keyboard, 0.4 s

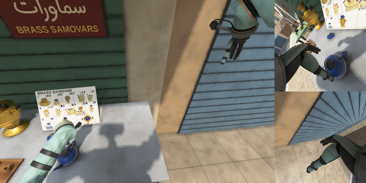R 382 168 451, 0 100 0, 81 0 59, 81, tips 13 -10 103, 18 89 104, 3 90 105. L -409 605 307, 0 100 0, 99 0 -15, 81, tips 12 11 103, 20 -89 104, 6 -89 105. Base. Camera 743, 0 60 80, 100 0 0

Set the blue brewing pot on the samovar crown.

R> a3 r1 s1 L> a2 s1 B 0 1 0.0
